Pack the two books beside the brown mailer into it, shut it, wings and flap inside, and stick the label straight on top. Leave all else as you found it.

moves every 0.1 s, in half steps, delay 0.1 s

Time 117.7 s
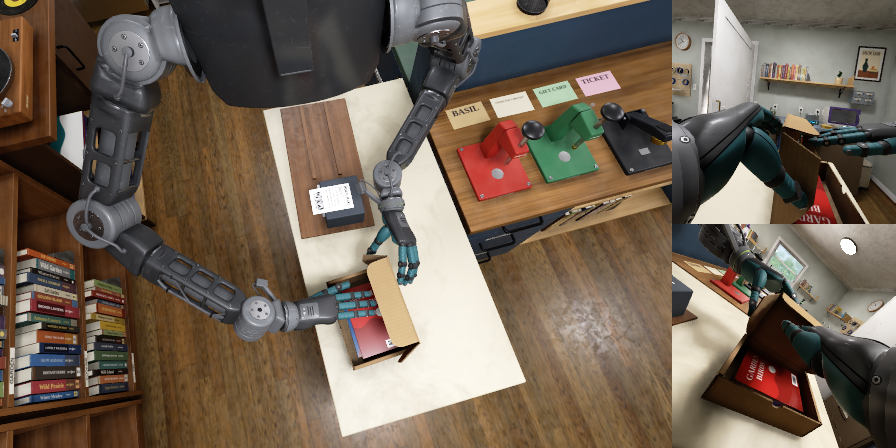C570 R492738278534594501593466517027t555604575i527643598m504647608r483644598e383673317 L526726303467557424441550563096t515512623i522395624m504394625r487393622e572689430

R512492413476496506500i500499500m500505494e541486466 Li499499500
R529490399474494506500i500499500e561486458
R529492395474494506500i500503496e569486462
R527494397474494506500
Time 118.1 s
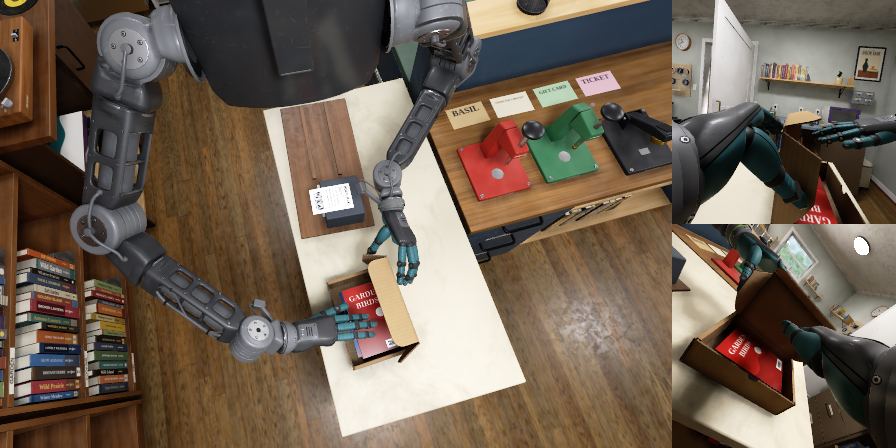C570 R493737262531594488593473524027t555604575i526639603m504653602r482644597e390671312 L526726303467557424441550563096t515512623i521395624m504394625r487393622e572689430

R527492397472494506500i501505494
R527494397473494508500
R529494403475494508500
R540494436479494508500
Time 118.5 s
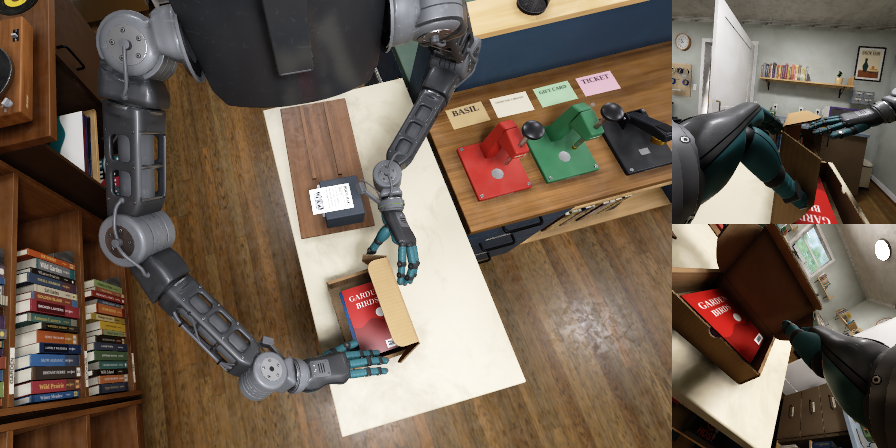C570 R499735237526592470593484534028t555604575i527640601m504653602r482645597e413667304 L526726303467557424441550563096t515512623i521394624m504394625r487393622e572689430

R554492473481494508500
R559492491483494508500
R558494495485494507500
R536494495i500503496
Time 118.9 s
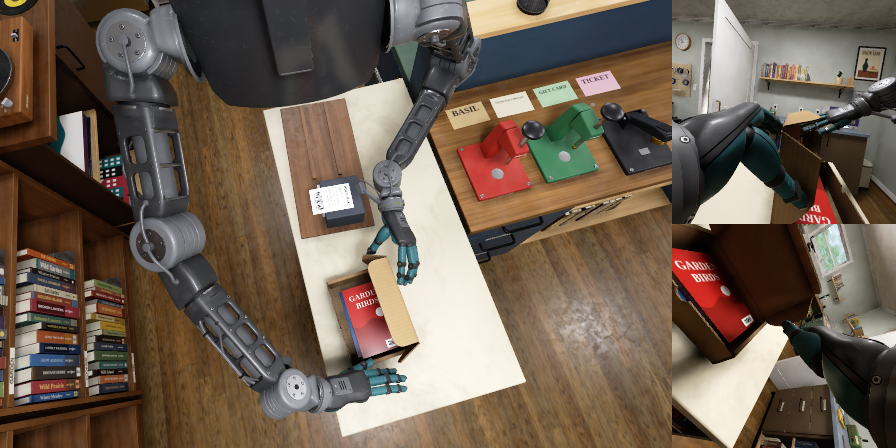C570 R508733230524589461592493539028t555604575i527640601m504653602r482645597e423665302 L526726303467557424441550563096t515512623i521394624m504394625r487393622e572689430

R512498499
hold
hold
hold
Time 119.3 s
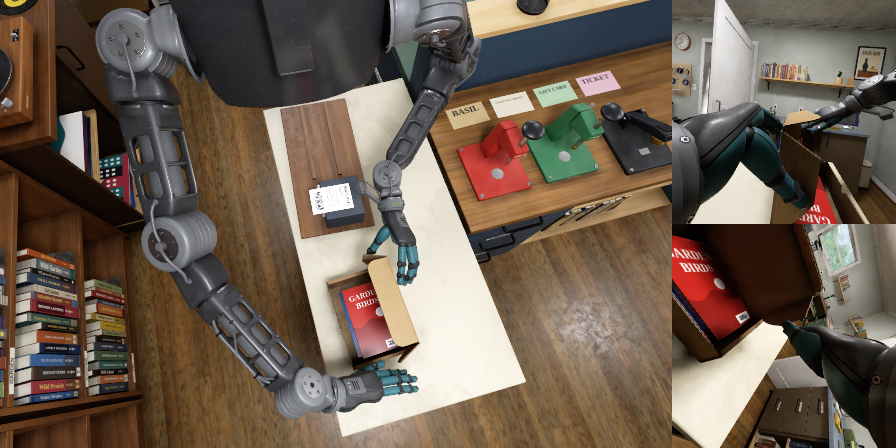C570 R512732229522588458591496541028t555604575i526641601m504653602r482645597e427664302 L526726303467557424441550563096t515512623i521394624m504394625r487393622e572689430

hold
Ri500499500
Ri500503496
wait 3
R500500500498500500500
Ri500499500
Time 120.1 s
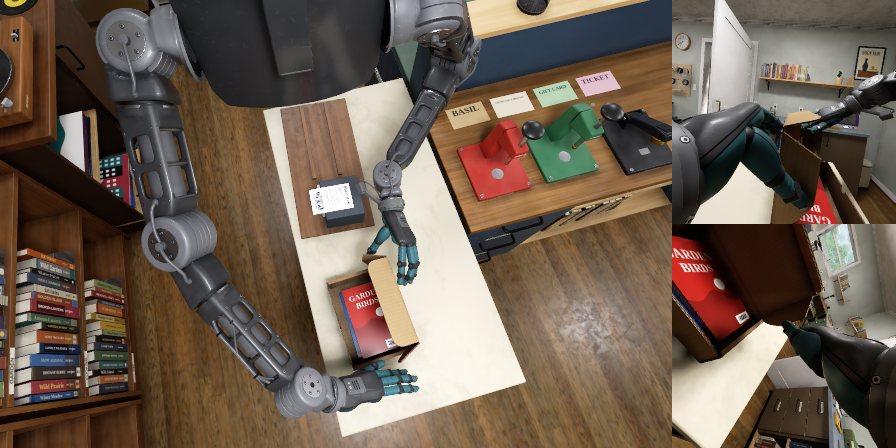C570 R512732229523588458591496541028t555604575i526641601m504653602r482645597e427664302 L526726303467557424441550563096t515512623i521394624m504394625r487393622e572689430

Ri501503496
R498502502 L498500498500498498500
R491506509500500498500e480502498 L491502493503494492500
R483510514e468506499 L485502487505492486500
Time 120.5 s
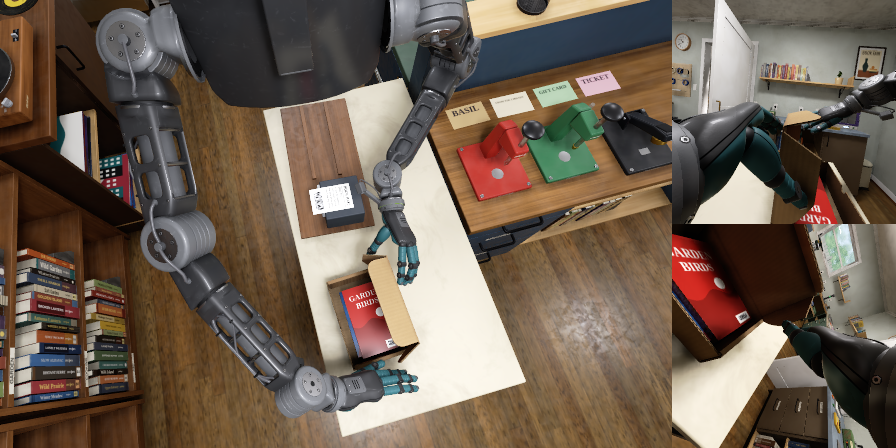C570 R512733230523587457591496541028t555604575i527640601m504653602r482645597e425664302 L526726302469557424441551563096t515512623i521394624m504394625r487393622e570690430

R477510514500500496500i500499500 L480502484505492484500
R482510518i500503496 L484502483505492484500
R482512518502498496500i500503496 L482504482504492482500
R479514514500498496500i501505494 L482506480506494479500
